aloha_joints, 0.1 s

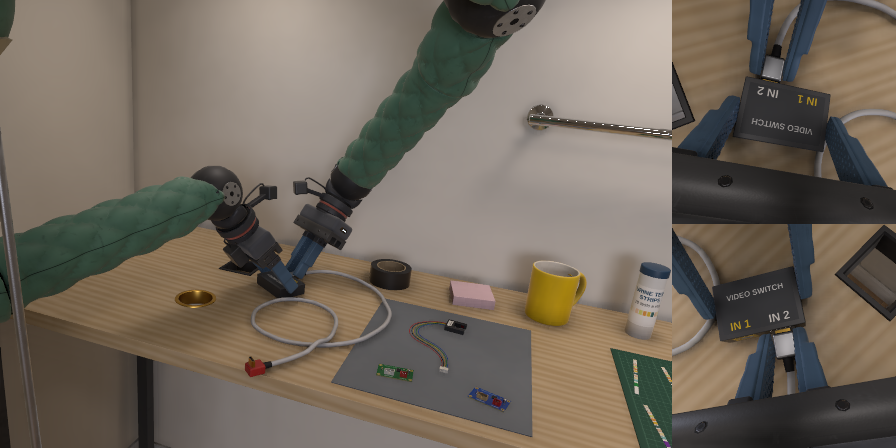R joints 75 17 -123 58 -45 65 -125, 796 -76 807, -47 32 -82, 56 83 1, 19. L joints 6 -7 -18 93 7 -64 162, 742 -62 808, 49 -35 -80, -56 -83 1, 79. Torso joints 909. Camera -111 -427 1200, 91 28 -29, 32 -94 9
[0.100, -0.114, -0.319, 1.617, 0.119, -1.119, 2.834, 0.72, 1.306, 0.302, -2.155, 1.006, -0.777, 1.128, -2.184, 0.17, 0.909]

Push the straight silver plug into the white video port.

[0.109, -0.115, -0.321, 1.596, 0.131, -1.089, 2.823, 0.62, 1.296, 0.297, -2.149, 1.004, -0.766, 1.145, -2.192, 0.00, 0.908]
